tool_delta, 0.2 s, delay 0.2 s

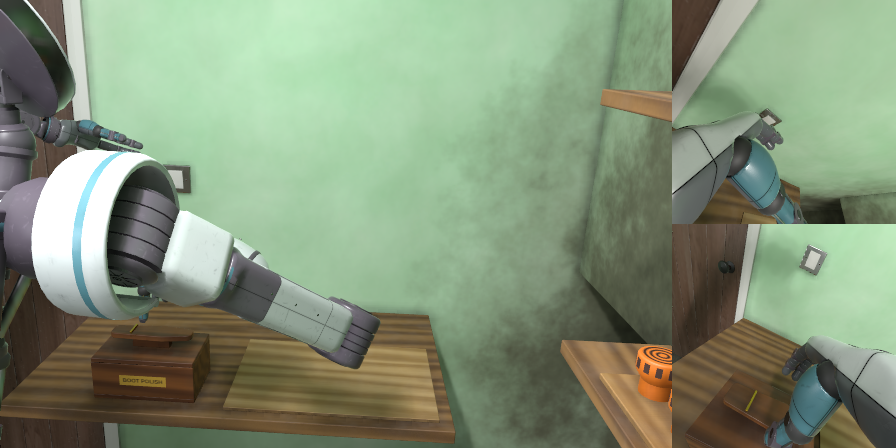R -419 596 1269, -16 99 4, 5 -3 100, 87, tips 21 4 154, 30 111 155, 5 112 155. L -530 253 1499, 98 20 -2, 5 -34 -94, 119, tips 21 14 152, 30 -130 154, 6 -130 154. Camera 811, 1 29 96, 100 -3 0

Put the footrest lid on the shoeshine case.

R453508445489496500501t500500500i500500500m500500500 L500500500
